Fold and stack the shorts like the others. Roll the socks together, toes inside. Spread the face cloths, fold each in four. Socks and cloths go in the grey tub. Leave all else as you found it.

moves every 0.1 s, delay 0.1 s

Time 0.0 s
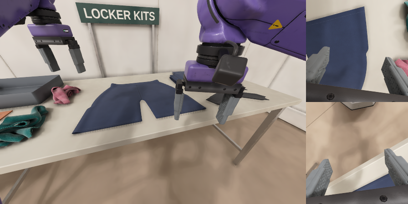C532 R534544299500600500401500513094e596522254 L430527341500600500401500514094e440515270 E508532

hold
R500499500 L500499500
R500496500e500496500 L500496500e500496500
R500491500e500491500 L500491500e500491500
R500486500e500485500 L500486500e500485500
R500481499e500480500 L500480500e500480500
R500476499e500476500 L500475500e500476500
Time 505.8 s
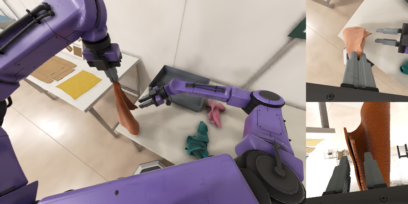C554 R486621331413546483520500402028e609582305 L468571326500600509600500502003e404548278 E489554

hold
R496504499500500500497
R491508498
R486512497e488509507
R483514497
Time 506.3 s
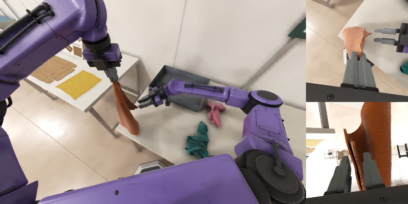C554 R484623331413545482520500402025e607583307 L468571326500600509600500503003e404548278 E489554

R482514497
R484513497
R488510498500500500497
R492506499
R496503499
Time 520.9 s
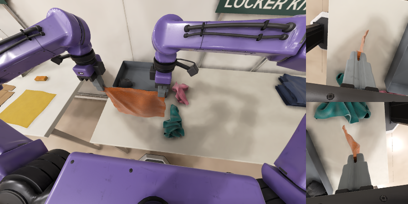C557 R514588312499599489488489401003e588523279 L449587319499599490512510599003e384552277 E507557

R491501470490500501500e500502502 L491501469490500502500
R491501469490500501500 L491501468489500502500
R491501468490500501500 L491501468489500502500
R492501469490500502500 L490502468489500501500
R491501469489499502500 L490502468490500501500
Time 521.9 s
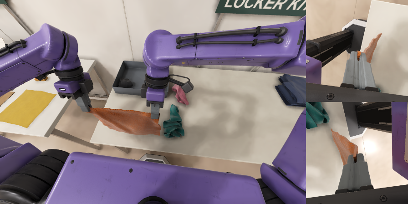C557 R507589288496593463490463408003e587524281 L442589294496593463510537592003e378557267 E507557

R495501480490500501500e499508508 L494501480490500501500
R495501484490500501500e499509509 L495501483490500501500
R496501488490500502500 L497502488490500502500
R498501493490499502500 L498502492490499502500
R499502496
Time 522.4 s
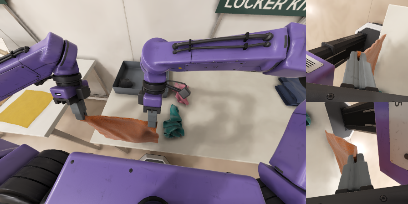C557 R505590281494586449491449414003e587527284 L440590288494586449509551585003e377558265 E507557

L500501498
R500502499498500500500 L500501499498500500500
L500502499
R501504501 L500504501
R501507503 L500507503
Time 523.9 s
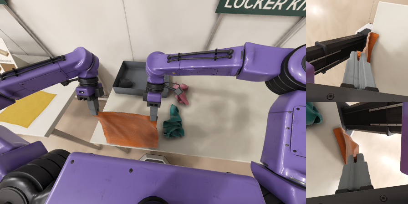C557 R506608297494584447491446416003e582539292 L441608304494584446509554584003e382559277 E507557

R504535538502500500500e491526514 L504536538502500500500
R505536538504500500500e490524512 L504536537504500499500
R505537538505500500500e489523511 L504538538505500499500
R504538538505500499500e488524510 L504538539506500499500
R504539538505500499500e487526510 L504539539506500500500
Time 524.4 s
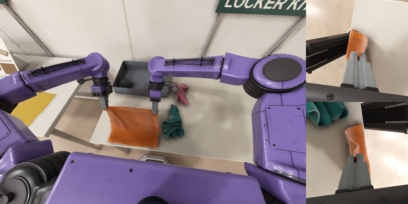C557 R508623313495586450491450414003e578549298 L443623319495586449509551586003e388562288 E507557

R504539539505500499500 L504539539506500500500
R505539538505500500500 L504538538505500499500
R504537537505500500500 L504537537506499499500
R504536535506501500500 L504536535506499499500
R503536535506501500500 L504536535506500499500
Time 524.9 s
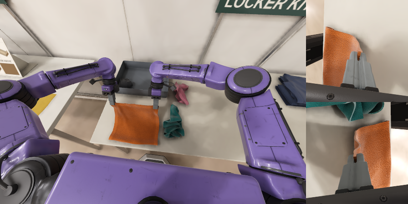C557 R510640329496590456491456411003e571560301 L444640336495590456509545589003e396568297 E507557

R503536535506500500500 L503536535506500499500e518519517
R504537536506500499500 L503536536506500500500
R504536535506500499500 L503536535506500500500
R503535534506500499500 L504534534506500500500
R503532531506500500500 L504532531506500499500
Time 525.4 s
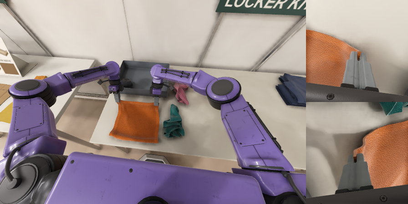C557 R511653342496592461490461408003e562573302 L446653349496592461510539591003e405575304 E507557

R503528527506500500500 L503528527507500499500
R502522522507500500500 L502522522507500499500e511516505
R501516517506500499500 L502516517506500500500e508512503
R500510511505500499500 L501509511
L501505505503500500500
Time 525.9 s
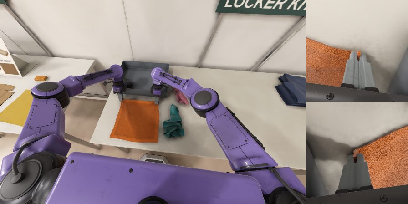C557 R512662351497595468490468406003e553583300 L447663358496595467510533594003e411581307 E507557

L500501502
hold
hold
hold
R500500502504500500510 L500500501504499500510
R500500502507500500500 L501500502507499499500
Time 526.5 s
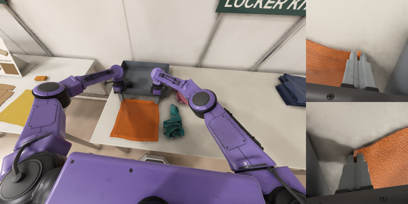C557 R512663352497595469490469405003e553582300 L447663358496595469510531594003e410581307 E507557

R501499503510500499500 L501499503510500499500
R501498504510500499504 L501498504510500499504
R501497506510500499500 L501498506510500499500
R501498507510500499500e513486501 L501498507510500499500
R501498510510500499500 L501498510510500498500
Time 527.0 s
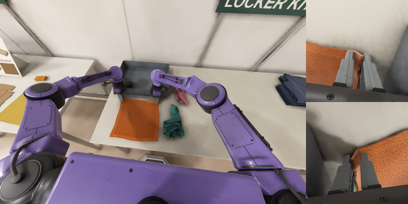C557 R512662354498598482490482402017e560575302 L447663360498598481510519598017e405579304 E507557

R501497512509500499505 L501497512510500498505
R501495511509500499500 L501495511509500499500
R501492507508500500505 L502492507508500499505
R500486502507500500500 L500486502506500499500
R500480498505500500503 L500480498505500499503
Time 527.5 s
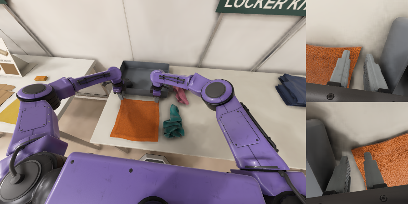C557 R512661357499600495490494401027e563570302 L447661364499600494510506599027e402578302 E507557

R500477495504501499500 L500477495504501500500
R499478493503503499500 L500478494504503500500
R499482490502507500500 L500482494502507500500e491496493
R498485487501511500500 L501486495501511500500
R497488483500514500500 L502489495500514500500
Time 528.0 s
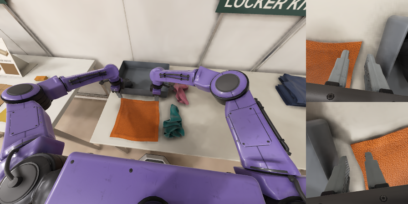C557 R512652355500600500485500401030e566560301 L447652362500600500515500599030e397574299 E507557

R496489479500515500503 L504489494500515500503
R496491475500515500500e505478496 L505490494500515500500
R495491472500515500504e504477495 L507490493500515500500e498498498
R493491470499514500500e504478494 L507491494500514500500
R493491468499514500505 L508492493500514500500
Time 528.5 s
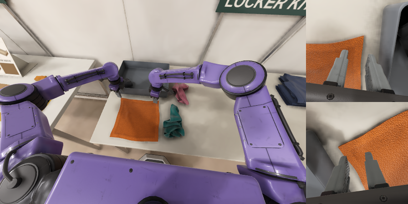C557 R510648346500600501465501406030e567551299 L449648360500600500535500594033e396574298 E507557

R492492466499514500500 L508492494500514500500
R492492464500515500500 L509492493500515500503
R492493464500515500500 L509493493500515500500
R493494464499515500500 L509494493500515500503
R493495465499515500503 L509494494500515500500
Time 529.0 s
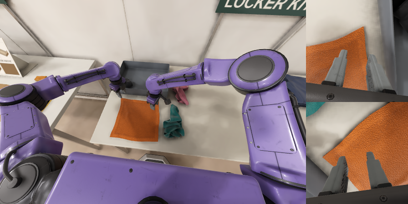C557 R507645332500600501446501416035e565540295 L453645357500600500554500584037e396573297 E507557

R493495465499514500500e492481490 L509495495499515500500
R493496467500514500500e492482489 L509495495499515500500
R493496469500515500500 L508496495500515500500
R494497472500515500500 L507497496500515500500
R495497475499515500500 L506497497500515500503
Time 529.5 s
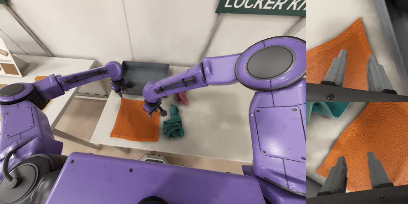C557 R504643318500600501430501429038e561532290 L456643355500600500571500571037e397572298 E507557

R495498479499514500503 L506498497500514500500
R496499484499514500500 L505498498500514500500e501504500
R498499490500510500500 L504499498
hold
R500500498 L500501499500502500500
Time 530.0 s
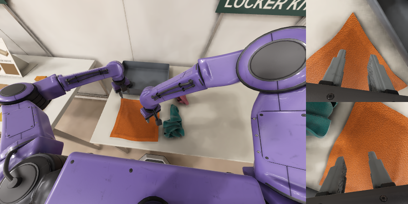C557 R503643311500600500417500444041e557528287 L458643354500600500582501557040e397574298 E507557

L500500500
hold
hold
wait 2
Re509506506
R500500499e521515513
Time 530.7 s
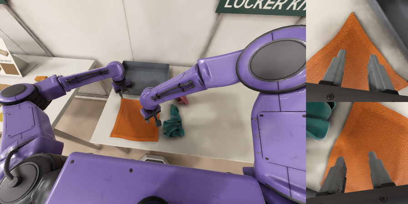C557 R503643310500600500417500444041e558529287 L458643354500600500583500556040e397574298 E507557

Re531526520
Re536533522
Re537539522
Re536544520
Re534549518
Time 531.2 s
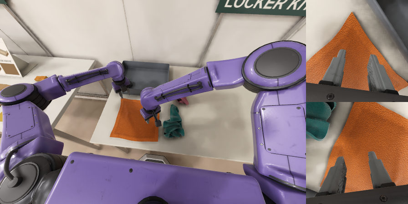C557 R503643310500600500417500444041e571542295 L458643354500600500583500556040e397574298 E507557

R500500501500500500500e531552515
Re527556512
Re524557508
Re521558504
hold
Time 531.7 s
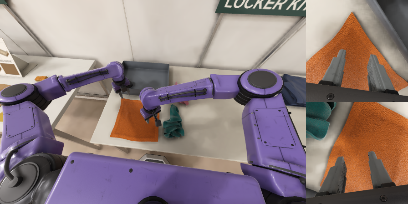C557 R503643310500600500417500444041e583564300 L458643354500600500583500556040e397574298 E507557

R497502497500504500500 L503501500500503500500
R491503493500508500500 L507502500500508500500
R485505488500512500500 L512505499500512500500
R481506486500514500500 L516506499500514500500
R478507484500514500500 L518507499500514500500
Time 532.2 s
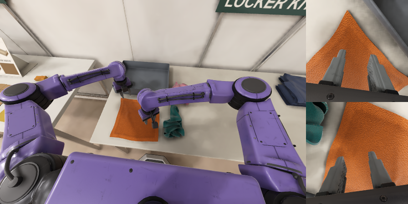C557 R499643308500600500412500453041e580568301 L461643354500600500588500547040e399574300 E507557

R476508483500514500500e482530503 L520508499500514500500e508502505
R476509482500514500500e481532502 L521510498500514500500e512506509
R475510481500515500500e479527502 L522511498500515500500
R475511482501515500500e474510501 L522511499500515500500
R474512481500515500500e474503501 L521512499500515499500
